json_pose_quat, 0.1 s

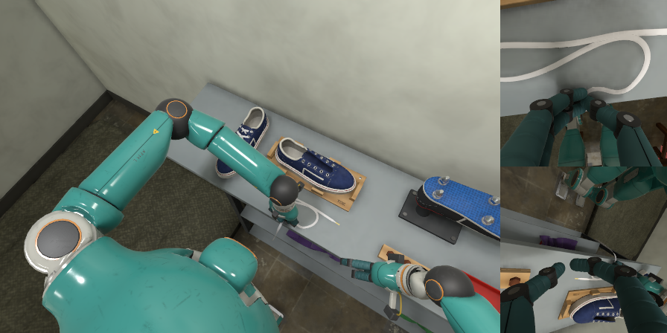R 311 -240 904, -4 47 -88, -40 80 45, 32, tips 0 -34 145, 12 -8 133, -12 38 146. L 357 -7 796, 0 -1 -100, -19 -98 1, 0, tips 0 5 144, 12 -3 146, -12 -3 145. Base. Camera 144 -131 1693, 31 31 -90, 54 -84 -10
{"right": {"position": [0.311, -0.240, 0.904], "rotation": [0.032, -0.200, 0.949, 0.242], "gripper": 0.032, "thumb": [0.000, -0.034, 0.145], "index": [0.012, -0.008, 0.133], "middle": [-0.012, 0.038, 0.146]}, "left": {"position": [0.357, -0.007, 0.796], "rotation": [0.003, 0.995, -0.095, 0.001], "gripper": 0.000, "thumb": [0.000, 0.005, 0.144], "index": [0.012, -0.003, 0.146], "middle": [-0.012, -0.003, 0.145]}, "base": [0.000, 0.000, 0.000]}

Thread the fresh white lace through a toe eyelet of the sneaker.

{"right": {"index": [0.012, -0.007, 0.133], "middle": [-0.012, 0.038, 0.147]}, "left": {"position": [0.357, -0.007, 0.795], "rotation": [0.002, 0.995, -0.096, 0.001], "thumb": [0.000, 0.000, 0.142], "index": [0.012, 0.000, 0.144], "middle": [-0.012, 0.000, 0.144]}}
